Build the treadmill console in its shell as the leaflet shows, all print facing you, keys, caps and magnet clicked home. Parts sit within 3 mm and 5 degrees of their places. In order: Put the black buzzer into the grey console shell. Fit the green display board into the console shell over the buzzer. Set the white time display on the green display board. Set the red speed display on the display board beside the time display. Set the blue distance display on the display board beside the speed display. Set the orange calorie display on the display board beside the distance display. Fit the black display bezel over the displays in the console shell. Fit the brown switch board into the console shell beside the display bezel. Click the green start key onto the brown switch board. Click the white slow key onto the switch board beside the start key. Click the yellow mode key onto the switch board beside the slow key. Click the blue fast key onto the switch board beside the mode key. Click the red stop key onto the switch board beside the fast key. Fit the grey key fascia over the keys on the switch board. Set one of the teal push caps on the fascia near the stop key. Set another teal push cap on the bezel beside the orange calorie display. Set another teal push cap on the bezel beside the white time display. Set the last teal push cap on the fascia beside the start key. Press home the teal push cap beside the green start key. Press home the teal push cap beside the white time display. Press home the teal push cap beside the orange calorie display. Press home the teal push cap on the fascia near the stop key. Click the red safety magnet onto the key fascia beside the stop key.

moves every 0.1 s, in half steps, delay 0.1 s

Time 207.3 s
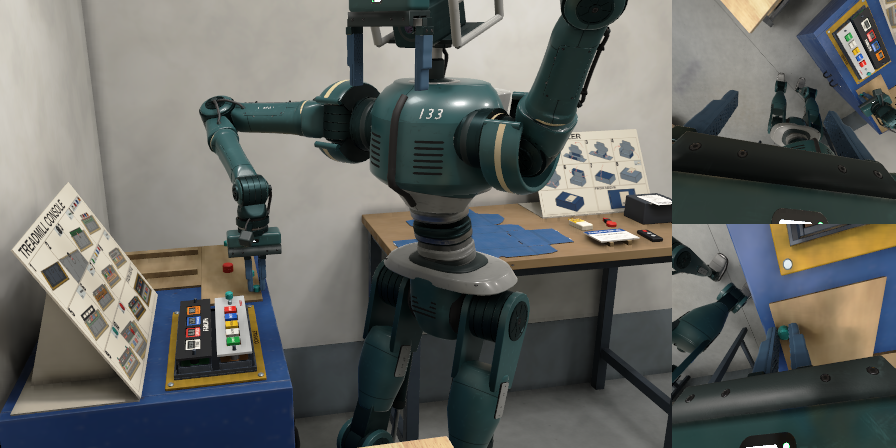C517 R455639582500600500402500482014e431557648 L519526493501600500429500570110e590494496

R479438473
R462458453
R446482435
R439496427
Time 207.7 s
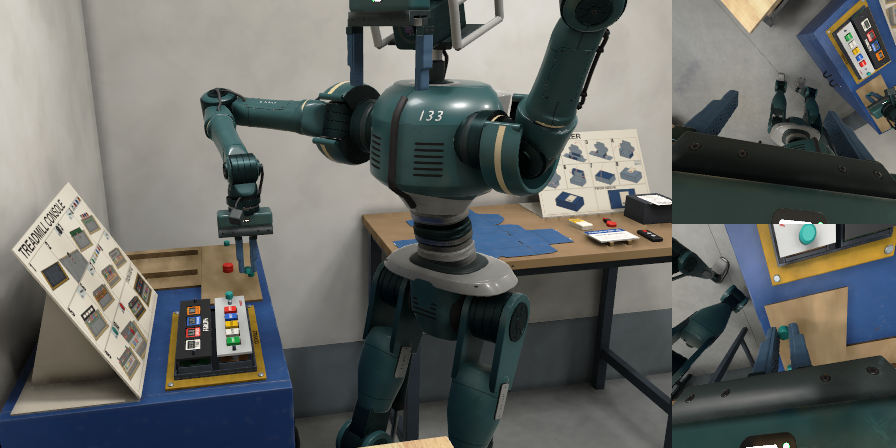C517 R450627577500600500402500482014e431552646 L519526493501600500429500570110e590494496

R438498426
R439500427e488492435
R440500429e491492433
R452508445
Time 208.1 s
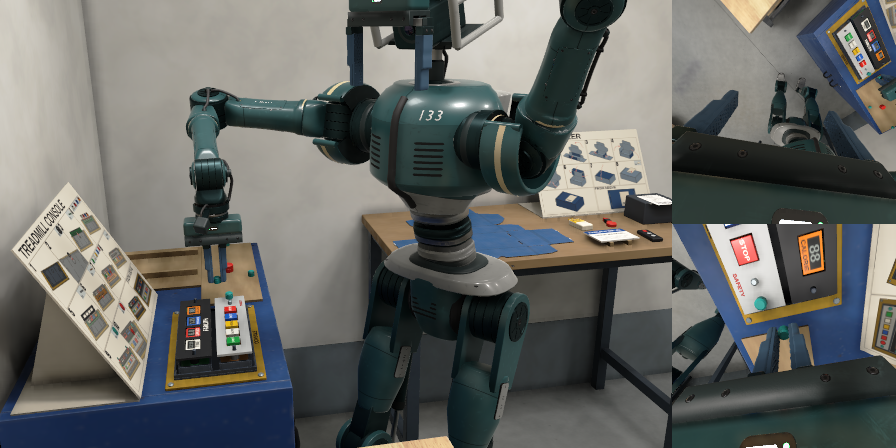C517 R437626560501600500402501482014e427550632 L519526493501600500429500570110e590494496

R468514463
R484510482
hold
hold
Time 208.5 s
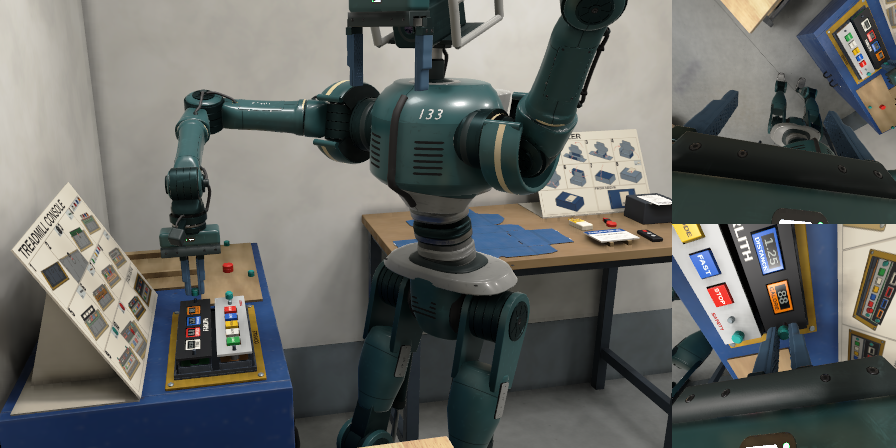C517 R429628551501600500402501482014e427551623 L519526493501600500429500570110e590494496

hold
R501508502
R501514502
R500516500
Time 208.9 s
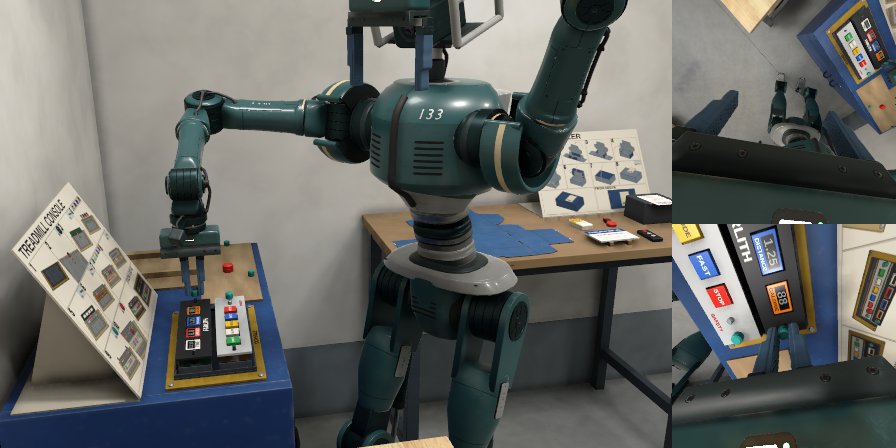C517 R429629551500600499402500482014e427551623 L519526493501600500429500570110e590494496

R500514500
R500510500
R500504500
hold
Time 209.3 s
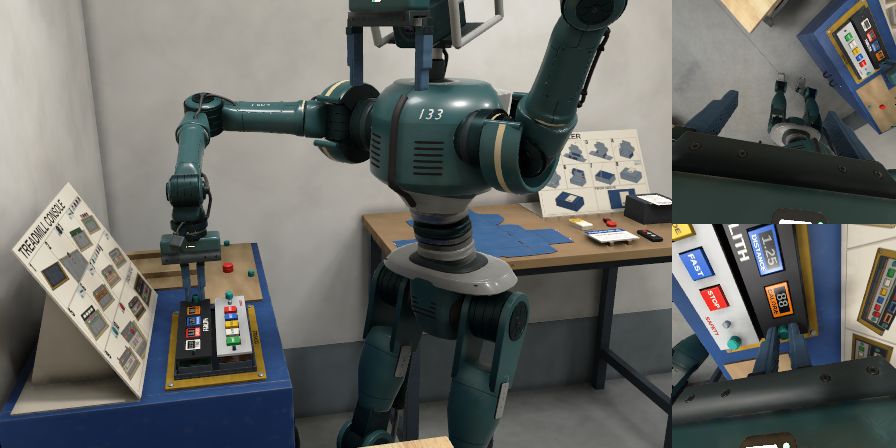C517 R429632551500600499402500482014e426552623 L519526493501600500429500570110e590494496

hold
R500502500502500499510
hold
hold
hold
